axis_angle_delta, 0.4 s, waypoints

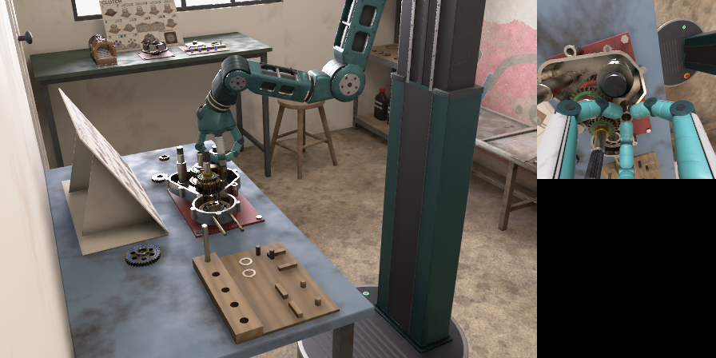R 446 -108 896, -7 3 -100, -66 75 7, 14, tips 0 -15 135, 13 7 136, -14 8 136. Base. Camera 875 1088 1451, -38 -82 -43, -90 43 -3

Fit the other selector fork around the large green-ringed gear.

position: -0.1 -1.0 0.0; rotation: -0.04 -0.05 1.00 7.8; gripper: 0.0; thumb: 0.0 0.5 -0.3; index: -1.1 -0.4 -0.7; middle: 1.0 -0.5 -0.7
base: 0.0 0.0 0.0
